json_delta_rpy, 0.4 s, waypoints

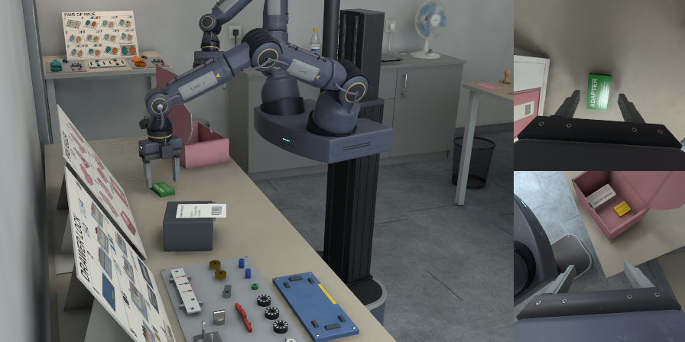R 277 -293 181, 23 40 -89, 87 -50 0, 90. L 646 136 35, 0 0 -100, -100 -3 0, 71. Base. Camera 1228 1613 659, -48 -80 -35, -86 51 1

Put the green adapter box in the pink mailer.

{"right": {"position": {"x": 0.1, "y": -0.1, "z": 0.0}, "rotation": {"roll": -0.2, "pitch": -0.2, "yaw": -0.6}}, "left": {"position": {"x": -0.7, "y": -2.0, "z": -19.7}, "rotation": {"roll": 0.0, "pitch": -0.1, "yaw": 0.5}, "grip": 0.55}, "base": {"forward": -0.1, "left": -0.4, "turn_left": 0.0}}
